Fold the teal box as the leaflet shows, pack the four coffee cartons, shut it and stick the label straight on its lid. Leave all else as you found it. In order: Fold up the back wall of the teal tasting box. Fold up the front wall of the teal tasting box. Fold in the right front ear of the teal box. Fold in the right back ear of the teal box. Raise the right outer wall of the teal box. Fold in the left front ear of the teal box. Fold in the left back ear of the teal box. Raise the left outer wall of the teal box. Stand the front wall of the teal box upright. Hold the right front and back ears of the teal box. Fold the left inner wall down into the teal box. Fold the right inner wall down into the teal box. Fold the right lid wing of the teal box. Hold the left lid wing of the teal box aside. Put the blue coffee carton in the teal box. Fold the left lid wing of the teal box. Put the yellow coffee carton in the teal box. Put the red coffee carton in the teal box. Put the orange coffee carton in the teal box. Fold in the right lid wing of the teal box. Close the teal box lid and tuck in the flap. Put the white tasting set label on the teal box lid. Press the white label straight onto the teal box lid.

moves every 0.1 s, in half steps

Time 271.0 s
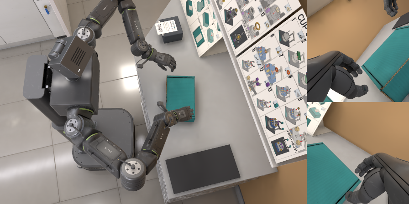C570 R531851367501596529594489532042t512512604i518566605m504567605r490566602l477565592e477783284 L516857429538592491411539523025t513479604i518442605m504441605r490440602l477439592e449808507

R513488508489458486500t500504500i500495500m500495500r500495500l500495500e504492509 L486498625494470472500
R513488508492458486500t500504500i500495500m499495500r500495500l500495500e504494509 L479500623497472472500
R514488505492458486500t500504500i500495500m499495500r500495500l500495500e505486514 L470502620498472471500
R512488506490456487500t500504500i500495500m500495500r500495500l500495500e506484515 L459502618500474470500
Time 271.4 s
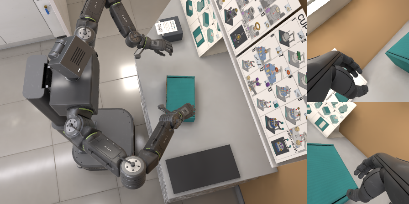C570 R533849368502597524582484556031t512516604i518559605m503560605r490560602l477559592e478781285 L513856451554584496416555507026t513480604i518441605m504441605r490440602l477439592e428808513

R512486506489458486500t500504500i500495500m500495500r500495500l500495500e509490516 L452502616502474469500
R513488508489458486500t500504500i500495500m500495500r500495500l500495500e510510507 L449504615502476469500
R515488506491458484500t500504500i500495500m500495500r500495500l500495500e510526500 L451506614502476469500
R514490505489456486500t500505500i500495500m500495500r500495500l500495500 L448508611502478469500
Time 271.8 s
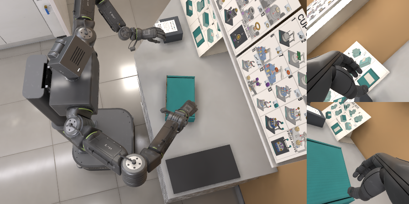C570 R536847370505598519563483575020t513521604i518553605m503554605r490553602l477552592e479781287 L505856472569572506428569495026t513480604i518441605m504441605r490440602l477439592e411803514

R512488503492458486500t500505500i500495500m500495500r500495500l500495500 L440510607504480472500e438484494
R507490502494468489500t500505500i500495500m500495500r500495500l500495500 L433510605505480474500e441486491
Rt500505500i500495500m500495500r500495500l500495500 L434510602504480475500
Rt500505500i500494500m500495500r500495500l500496500 L449508575503486480500
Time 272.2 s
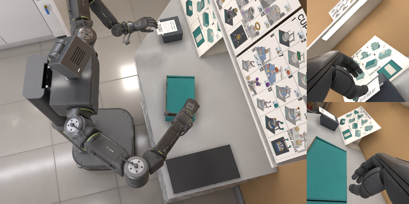C570 R538846370508598516546482587008t513527605i518547606m503548605r490547602l477546592e480787286 L495858492579560516441580489026t513480604i518441605m504441605r490440602l477439592e400800512

Rt500505500i500494500m500494500r500495500
Rt500505500
Rt500505500
R499500498t500505500 L499498498
